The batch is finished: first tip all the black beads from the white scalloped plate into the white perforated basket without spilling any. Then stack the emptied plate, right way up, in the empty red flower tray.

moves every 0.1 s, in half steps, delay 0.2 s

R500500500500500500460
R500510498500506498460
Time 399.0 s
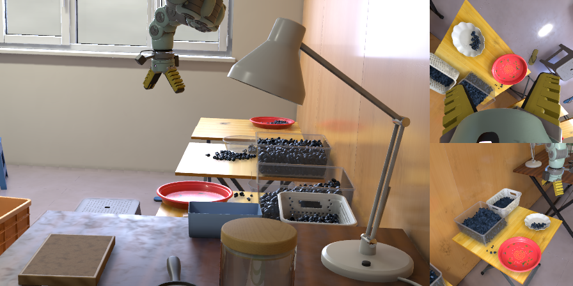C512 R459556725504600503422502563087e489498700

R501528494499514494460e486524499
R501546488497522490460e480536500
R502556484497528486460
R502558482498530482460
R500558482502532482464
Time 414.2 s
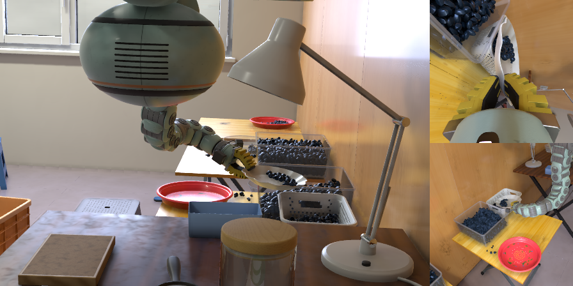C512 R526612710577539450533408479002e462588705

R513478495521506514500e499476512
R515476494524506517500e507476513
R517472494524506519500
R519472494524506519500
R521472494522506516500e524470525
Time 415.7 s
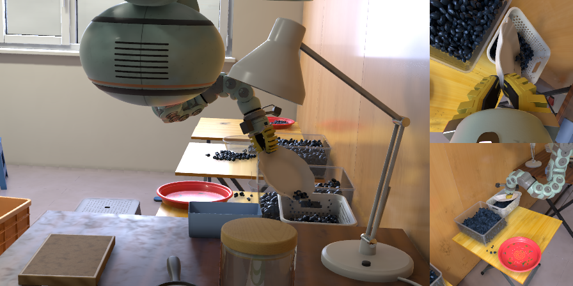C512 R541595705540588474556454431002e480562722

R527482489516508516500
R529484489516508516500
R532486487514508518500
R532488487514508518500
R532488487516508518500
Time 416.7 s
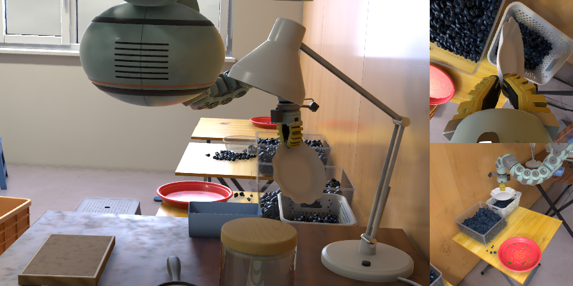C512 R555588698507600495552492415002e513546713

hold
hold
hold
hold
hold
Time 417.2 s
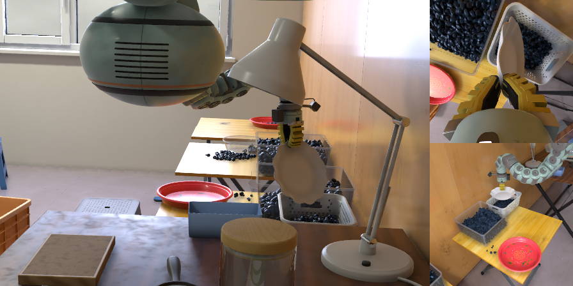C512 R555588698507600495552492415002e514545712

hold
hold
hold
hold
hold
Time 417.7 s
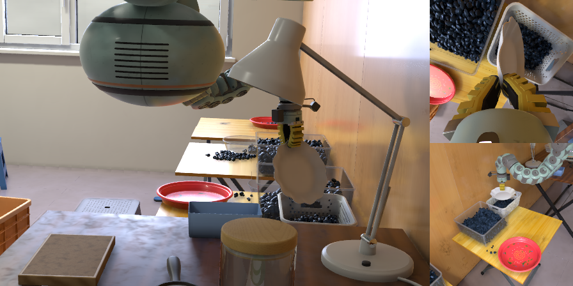C512 R555588698507600495552492415002e514545712

hold
hold
hold
hold
hold
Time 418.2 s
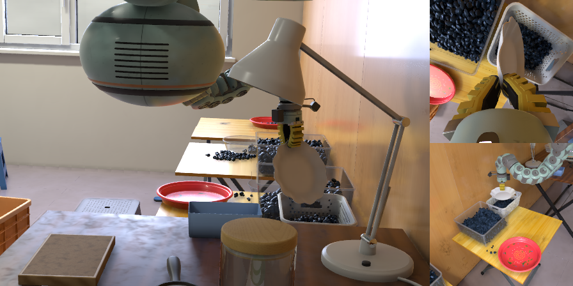C512 R555588698507600495552492415002e514545712

hold
hold
hold
hold
hold
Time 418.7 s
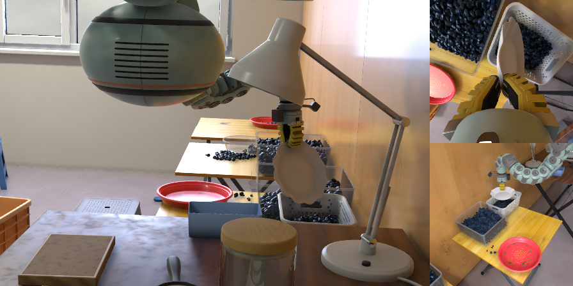C512 R555588698507600495552492415002e514545712

hold
hold
hold
hold
hold
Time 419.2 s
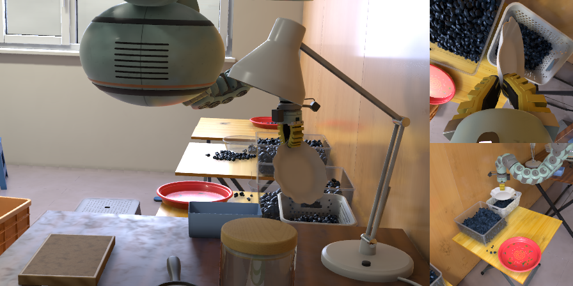C512 R555588698507600495552492415002e514545712

hold
hold
hold
hold
hold
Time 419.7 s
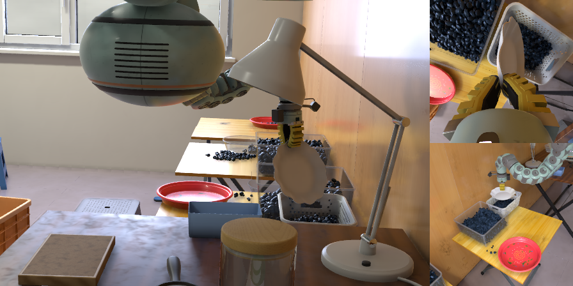C512 R555588698507600495552492415002e514545712

hold
hold
hold
hold
hold
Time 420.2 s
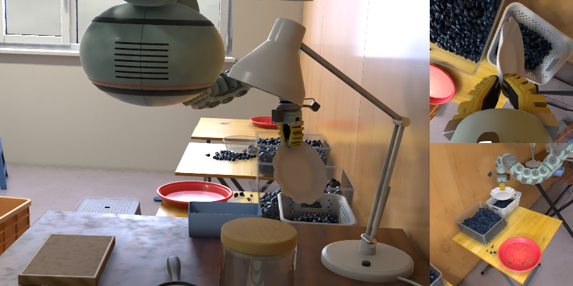C512 R555588698507600495552492415002e514545712

hold
hold
hold
hold
hold
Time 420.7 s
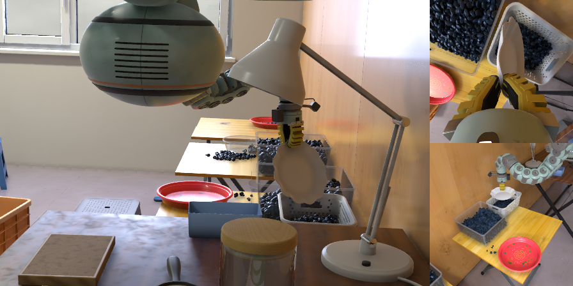C512 R555588698507600495552492415002e514545712

hold
hold
hold
hold
hold
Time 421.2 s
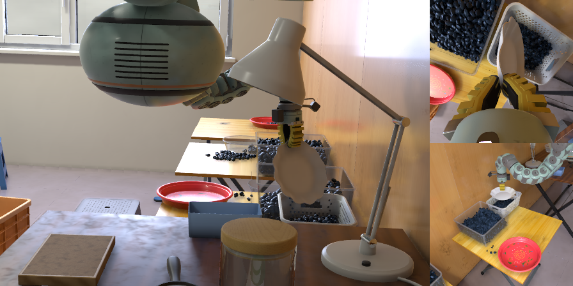C512 R555588698507600495552492415002e514545712

hold
hold
hold
hold
hold
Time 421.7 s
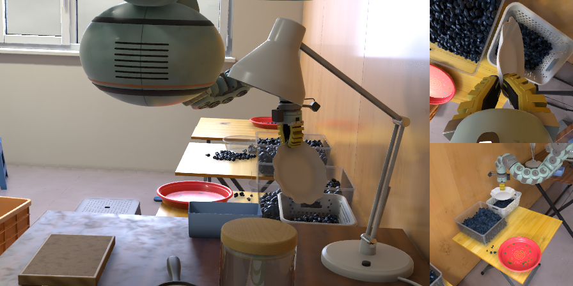C512 R555588698507600495552492415002e514545712

hold
hold
hold
hold
hold
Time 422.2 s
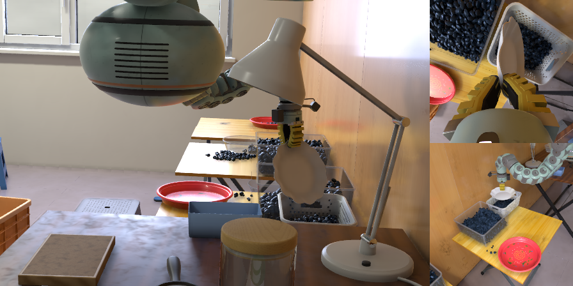C512 R555588698507600495552492415002e514545712

hold
hold
hold
hold
hold
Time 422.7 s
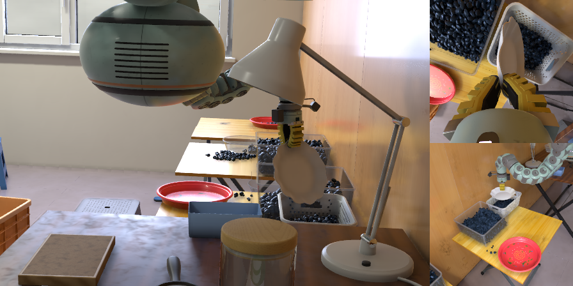C512 R555588698507600495552492415002e514545712

hold
hold
hold
hold
hold
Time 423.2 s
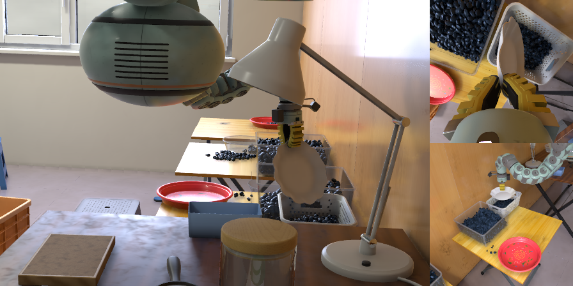C512 R555588698507600495552492415002e514545712

hold
hold
hold
hold
hold
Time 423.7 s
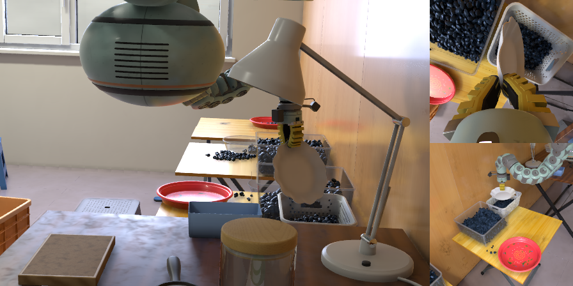C512 R555588698507600495552492415002e514545712

hold
hold
hold
hold
hold
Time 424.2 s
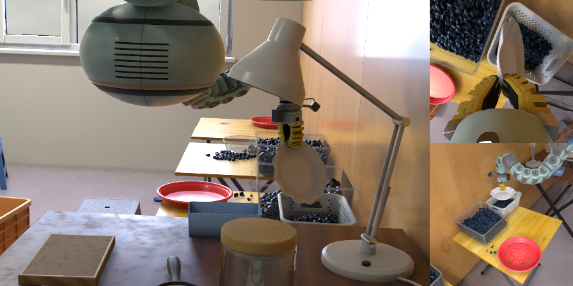C512 R555588698507600495552492415002e514545712

hold
hold
R493496507496492498500
R486494517490484495500
R479494528485478490500
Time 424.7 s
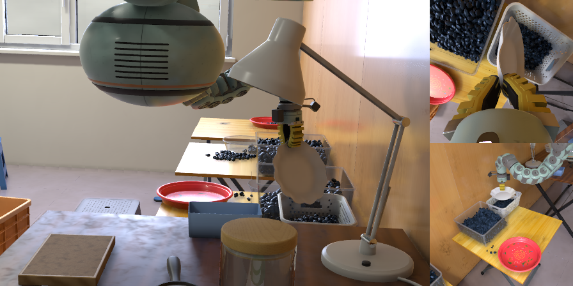C512 R555588698508600495553492415002e514545712

R473492531483474488500
R468492533483472486500
R468496533483470486500
R464498534485470486500e436532533
R460500536485470486500e431532529
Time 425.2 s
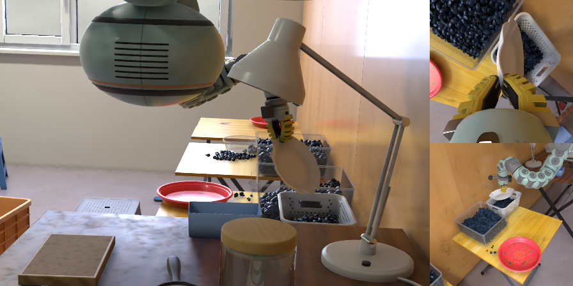C512 R548586706520597485569475432002e502545722

R460500538488470485500e421522522
R458504540490470485500e418520513
R455504542490470483500e415524505
R453508541490470483500
R449512545492470483500
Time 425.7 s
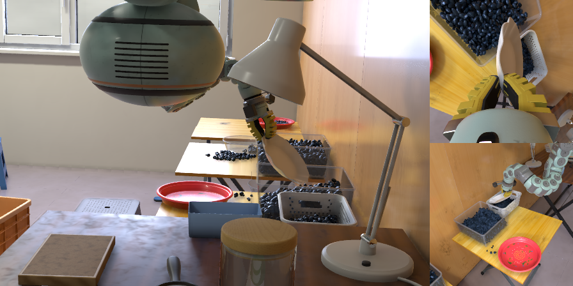C512 R537586716539591483580458458002e482551729

R449512547494470483500
R443514548494470483500e419534469
R440516552494468483500e424538460
R434518557496468483500
R427520561498470484500
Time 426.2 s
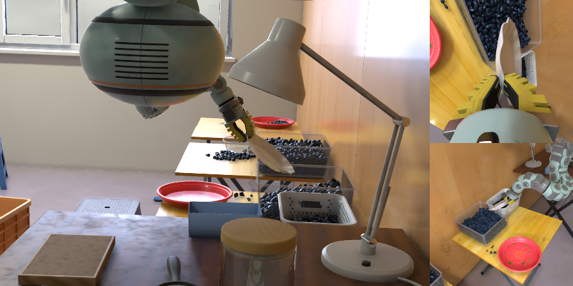C512 R523589728557582491581443485002e458557725

R423520562500470484500
R419522558499470486500
R420524556501474488500
R420528556501476490500
R422540552501480492500e470518479
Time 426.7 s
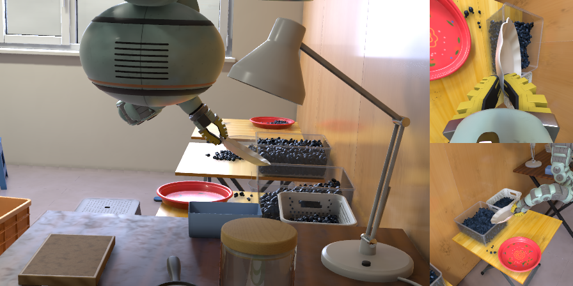C512 R502595744568573508572431509002e440564713

R426552549503482494500
R431562543502482496500
R437568540500484498500
R442572536500488498500
R446570535502488500500
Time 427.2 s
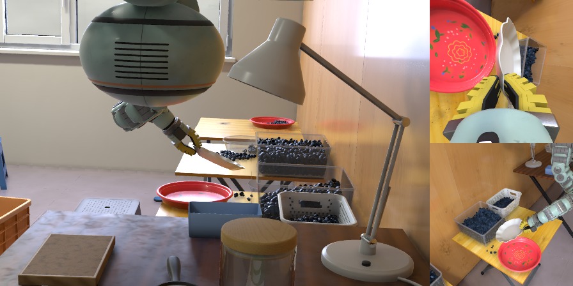C512 R481609757570568522565427521002e433571707

R457562528502490500500
R470548521500492500500
R487524511
R498506504
hold
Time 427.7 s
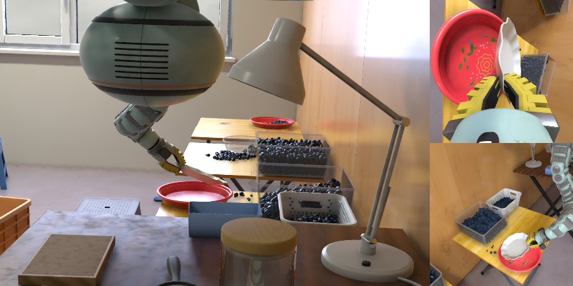C512 R469626764568568528562427527002e434579710

hold
hold
R500498502
hold
R498496502
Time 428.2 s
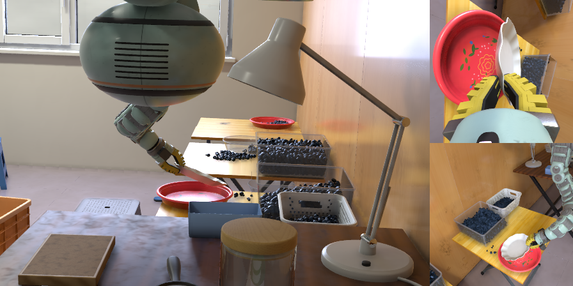C512 R469626764567568528563427527002e435579710

hold
hold
hold
hold
hold
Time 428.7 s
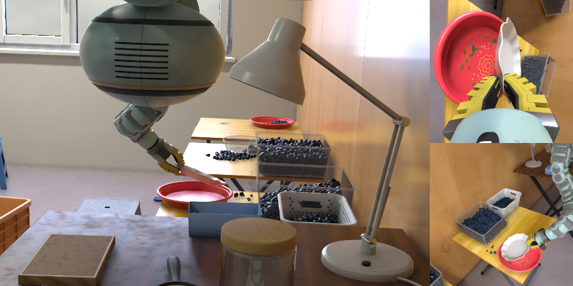C512 R469626764567568528563427527002e434579710

hold
hold
hold
hold
hold
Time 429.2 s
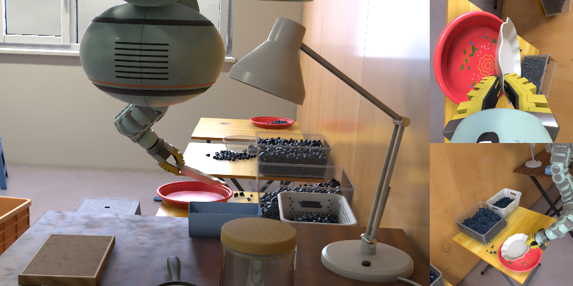C512 R469626764567568528563427527002e434579710

hold
hold
hold
R496524496
R491546493500500502500
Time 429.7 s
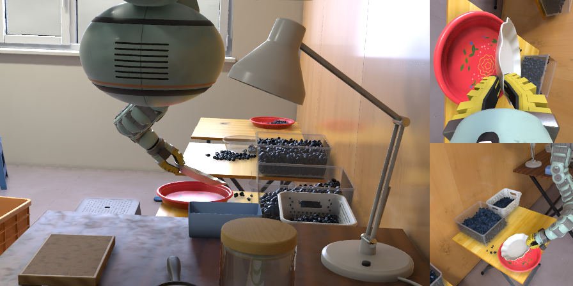C512 R469626764567568528563427527002e434579710

R491554493499500506500
R494548499497500510500
R496542500494500515500
R498534498492500521500
R498532496489498525500
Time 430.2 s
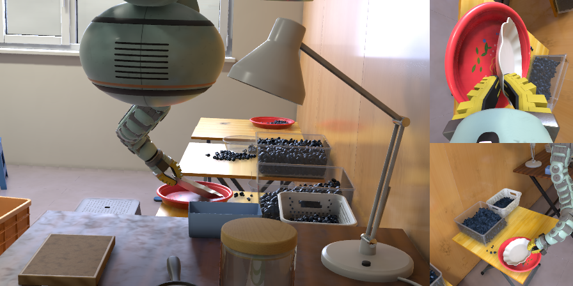C512 R467639763562574526568432528002e438582713

R498532498487498529500
R500532500487500531500
R500530500489500531500
R502530500489498529500
R502528500489498527516
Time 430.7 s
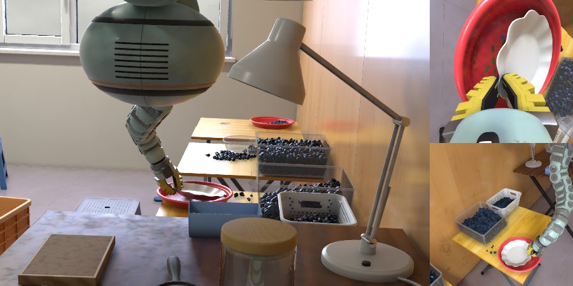C512 R466646762544588518581453534003e442582716

R502518500489500525500
R500506500487500525500
R502500498487500525500
R504496502492500521500
R502498502495500514500
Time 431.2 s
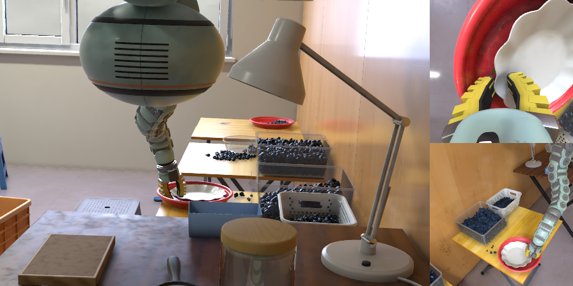C512 R466651762523597510589475538024e449581721

hold
hold
hold
hold
R500502498
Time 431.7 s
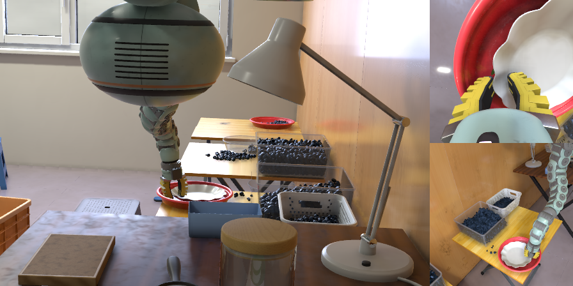C512 R467651763515599506591484539023e453579724

hold
hold
hold
hold
hold
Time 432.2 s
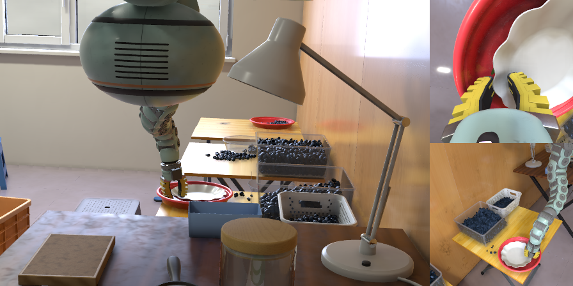C512 R467651762515599506591484539023e453579724

hold
hold
R498482498
R496464498
R490456497503500492500e461476488
